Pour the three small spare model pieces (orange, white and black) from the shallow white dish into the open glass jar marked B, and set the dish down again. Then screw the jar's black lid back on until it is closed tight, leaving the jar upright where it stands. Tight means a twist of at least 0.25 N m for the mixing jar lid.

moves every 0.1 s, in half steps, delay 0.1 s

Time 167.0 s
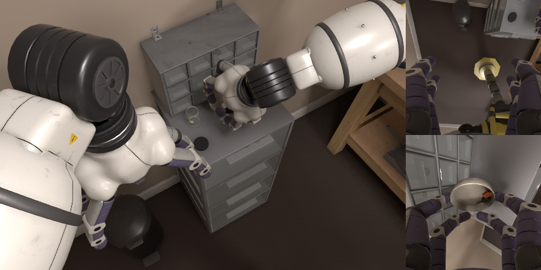C559 R500692398472581551553558438110t529430734i529566735m471523727r471477728e637593374 L460638304500600500583500556202t529617735i529383735m471383735r471617735e425576194

R464492478529452475500t500513499i500479498m500518504r500482504
R467494480531454475500m500510502
R465494482533454473500t500520498i500470496m500497499r500503499
R465494487531456472500t500528496i500458492m500482495r500518495
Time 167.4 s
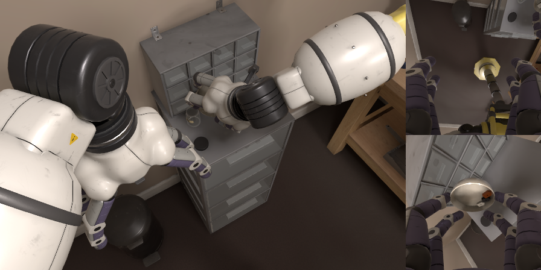C559 R492690394468575558581553476111t529430734i529566735m471543733r471457733e629589368 L460638304500600500583500556202t529617735i529383735m471383735r471617735e425576194

R464496492533456470500t500534495i500451489m500476492r500524492e464482465
R467498497533458470500m500483495r500517495e464482465
R469498501534458469500t500528497i500457492m500499501r500501501e467486467
R468502508533458467500t500522498i500465495m500513505r500487505e468490470
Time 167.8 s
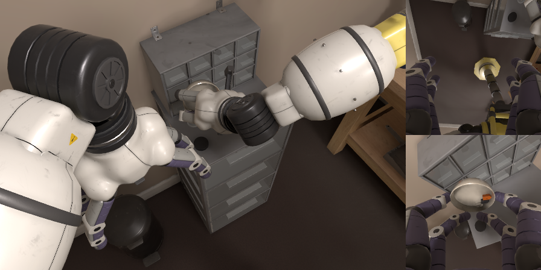C559 R484689393465568564593532517110t529431734i529566735m471520726r471480726e621586361 L460638304500600500583500556202t529617735i529383735m471383735r471617735e425576194

R471506514531464469500t500517499i500472497m500519506r500481506
R475504521526470475500t500513499i500478497m500518504r500482504
R483506522519476479500t500512500i500480498m500514503r500486503
R494504516509488490500t500517499i500474497m500502500r500498500
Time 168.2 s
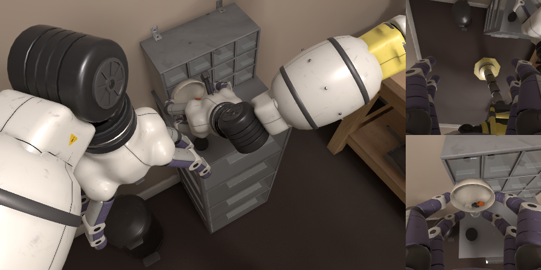C559 R478690397463562569589504545111t529430734i529566735m471540732r471460732e614585355 L460638304500600500583500556202t529617735i529383735m471383735r471617735e425575194

Rt500525498i500464494m500487497r500513497
Rt500533495i500452489m500475492r500525492
Rt500534495i500450489m500478493r500522493
Rt500533495i500452489m500500502r500500502
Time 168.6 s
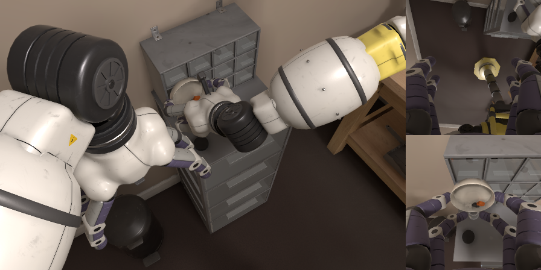C559 R478691398462562569588500548110t529431734i529566735m471525728r471475728e613585355 L460638304500600500583500556202t529617735i529383735m471383735r471617735e425576194

Rm500506503r500495503
Ri500452490m500507504r500493504
Rm500505503r500495503
hold
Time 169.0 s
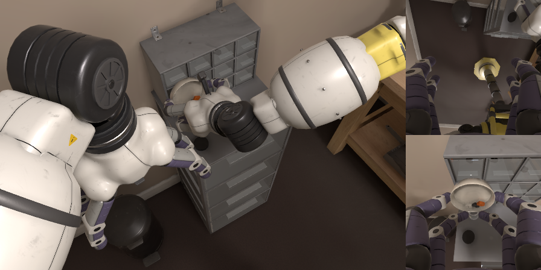C559 R478691398462562569588500548109t529431734i529566735m471528731r471472731e614585355 L460638304500600500583500556202t529617735i529383735m471383735r471617735e425576193

Rm500504503r500496503
hold
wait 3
R499506504506500503500
R497514506512500505500
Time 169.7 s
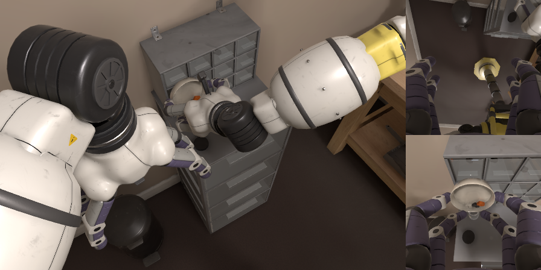C559 R478691398462562569588500548109t529431734i529566735m471533734r471467734e614585355 L460638304500600500583500556202t529617735i529383735m471383735r471617735e425576194

R497520506516500509500
R497518506522500512500e482526502
R497518506525500514500e481544515
R497520506525500514500e475544510
